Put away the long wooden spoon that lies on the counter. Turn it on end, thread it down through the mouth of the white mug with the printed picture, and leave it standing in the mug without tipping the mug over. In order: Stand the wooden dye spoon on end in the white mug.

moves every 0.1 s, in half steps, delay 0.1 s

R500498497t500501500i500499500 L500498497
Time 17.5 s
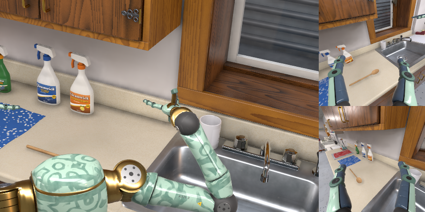C529 R511689601460507591591500541083t500451596i500549597e556738541 L397693601575510566562524425083t500550596i500451597e350741541

R501506511495504503500t500509500i500488500
R500516534486508507500t500512500
R496532559475512511500t500511500i500489500
R490546578466518516500t500508499i500490499
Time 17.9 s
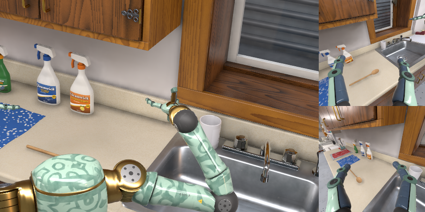C529 R511693609464514592593508535065t500461597i500537597e557734542 L397693601575510566562524425083t500550596i500451597e350741541

R484556583461520519500t500507500i500489500
R479560579459520521500t500506500i500489500
R473562571458520522500t500506500i500488500
R466564563458520525500t500506500i500490500
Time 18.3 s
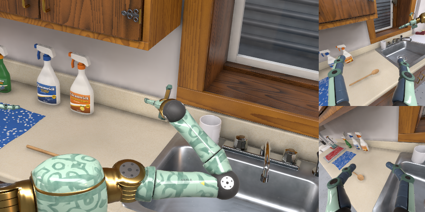C529 R506706626473537589594530516045t500469597i500526597e557725554 L397693601575510566562524425083t500550596i500451597e350741541

R457566558460520527500t500507500i500495500
R451566553459520528500t500507500i500496500
R445566548460520529500t500504500
R439566543462520531500t500505500
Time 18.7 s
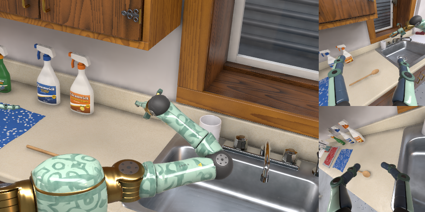C529 R496721638475558578586550490031t500477597i500519597e553722571 L397693601575510566562524425083t500550596i500451597e350741541

R434564539463522532500t500503499i500495498
R431564536464524535500t500509498i500488496
R429562535465526533500t500502500i500501500
R426562533465528533500i500504501e451508569
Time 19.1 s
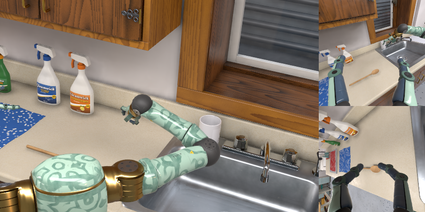C529 R482735647472571564568562461018t500483595i500512595e544723587 L397693601575510566562524425083t500550596i500451597e350741541

R426562530466530534500e445508563
R425560528466532534500
R426562527468534533500
R427562525466538532500
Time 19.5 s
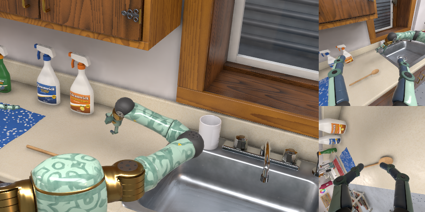C529 R465749654467578552539562432026t500481596i500519597e533727599 L397693601575510566562524425083t500550596i500451597e350741540

R430562522466538529500
R432560519466538529500
R436560515466540526500
R439560512464540525500
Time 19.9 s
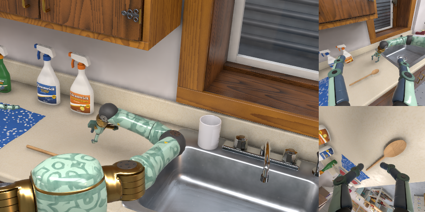C529 R450763658463583541504546411026t500481596i500519597e520733607 L397693601575510566562524425083t500550596i500451597e350741540

R441558508462538523500
R444556505461538522500
R450550500463534519500
R460542498467528514500
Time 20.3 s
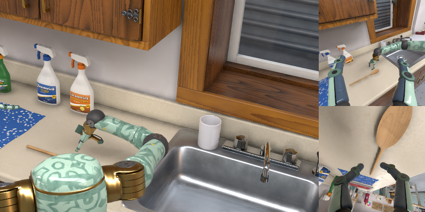C529 R438775660459587527473517405026t500481596i500519597e507740611 L397693601575510566562524425083t500550596i500451597e350741540

R468530497474522512500
R477520497482516509500
R488510495491510505500
R497504497496504502500
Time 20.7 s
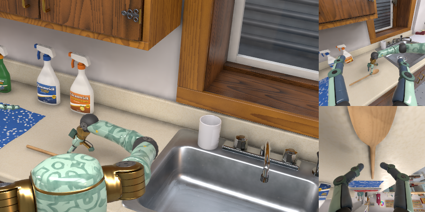C529 R433780659457588520461502408026t500481596i500519597e502742611 L397693601575510566562524425083t500550596i500451597e350741540

hold
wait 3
R503498497
R504496495
hold
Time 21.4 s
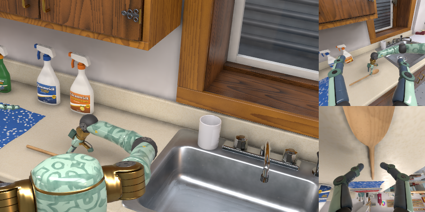C529 R433781659456588520461501408026t500481596i500519597e501743611 L397693601575510566562524425083t500550596i500451597e350741540

hold
R500500497
R493512499
R485524503
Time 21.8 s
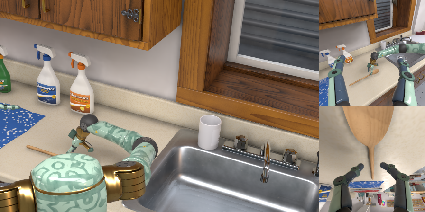C529 R432782659456588520461501408026t500481596i500519597e501743611 L397693601575510566562524425083t500550596i500451597e350741540

R481530505
R482528503
R487522503499500502500
R493518502
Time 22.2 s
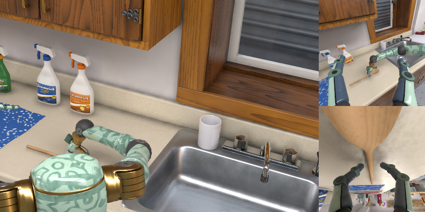C529 R428788660456588519461500408026t500481596i500519597e496746611 L397693601575510566562524425083t500550596i500451597e350741540

hold
R498506499
hold
hold
